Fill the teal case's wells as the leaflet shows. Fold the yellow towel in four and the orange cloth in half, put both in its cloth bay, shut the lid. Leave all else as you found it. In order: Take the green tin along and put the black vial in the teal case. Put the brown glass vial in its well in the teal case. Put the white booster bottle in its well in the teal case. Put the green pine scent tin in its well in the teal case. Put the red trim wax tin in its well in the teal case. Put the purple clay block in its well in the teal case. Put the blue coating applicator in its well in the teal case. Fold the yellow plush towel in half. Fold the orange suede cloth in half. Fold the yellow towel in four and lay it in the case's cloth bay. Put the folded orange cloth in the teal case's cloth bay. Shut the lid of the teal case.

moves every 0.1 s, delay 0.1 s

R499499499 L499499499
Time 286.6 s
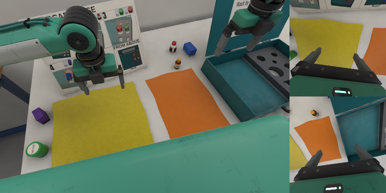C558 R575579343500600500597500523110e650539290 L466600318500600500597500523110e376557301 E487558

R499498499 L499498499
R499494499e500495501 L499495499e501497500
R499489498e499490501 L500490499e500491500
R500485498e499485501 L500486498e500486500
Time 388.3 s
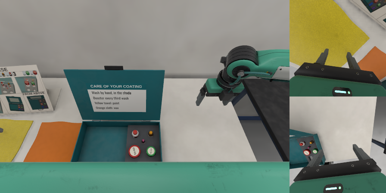C555 R568620324501600500600499501100e650544284 L301679314501600499591500542062e340565253 E500554

hold
hold
hold
B500502500
B501508500
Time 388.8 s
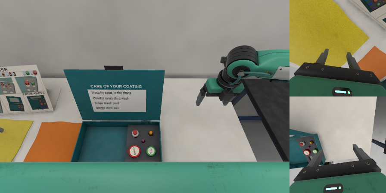C555 R568620324501600500600499501100e649544284 L301678314501600500591500542062e340565253 E500554

B503519500
B505531499
B506541499
B508550500
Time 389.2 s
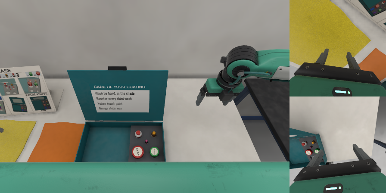C555 R568620324500600500600500501100e645544285 L300677314500600500591500542062e336565254 E500554

B509556500
B509561499
B509563499
B510565499
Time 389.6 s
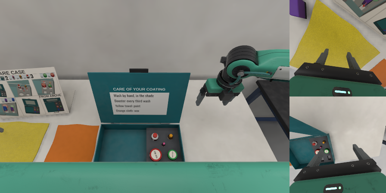C555 R568620324500600500600500501100e646544285 L301678314501600499591500542062e336565253 E500554

B510562499
B509559499
B508552500
B507545500
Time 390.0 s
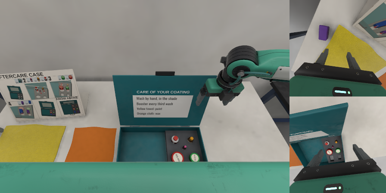C555 R569620324501600500600499501100e648544284 L302679314501600499591499542062e339564253 E500554

B506536499
B504525499
B502513500
hold
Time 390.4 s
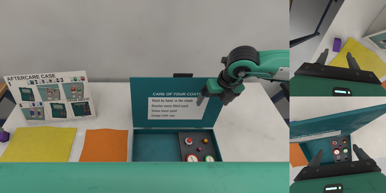C555 R569620324501600500600499501100e652544283 L302679314501600499591499542062e342564252 E500554

hold
hold
hold
hold
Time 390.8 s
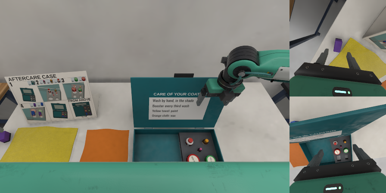C555 R568620324500600500600500501100e649544285 L301678314500600500591500542062e339565253 E500554

hold
hold
hold
L504506500501501501500
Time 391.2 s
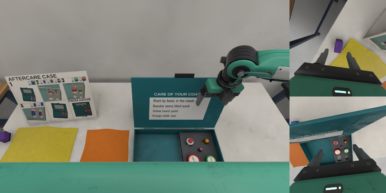C555 R568620324501600500600499501100e650544284 L301679314501600499591500542062e340565253 E500554

L505517501501503501500
L503525501
L501528500
L501521500
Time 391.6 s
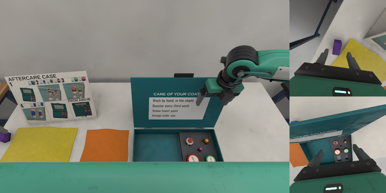C555 R568620324501600500600499501100e650544285 L302687315500600500592500540062e342570259 E500554

L501511499
L501503499
hold
L501499499
